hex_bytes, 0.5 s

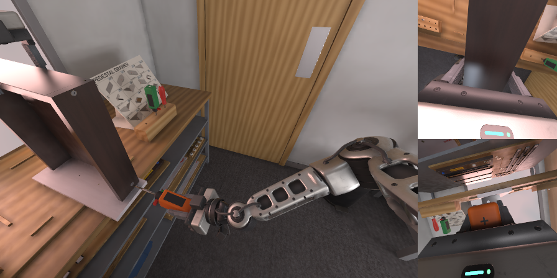R -97 482 237, -86 39 33, -36 0 -93, 42. L -425 140 362, -4 100 2, 36 0 93, 87. Base. Camera 539, 0 66 75, 100 0 0

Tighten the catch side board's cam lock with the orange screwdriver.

8CE77B9257FA7ED809B5D7F87EB8C083F7FA808660800800800
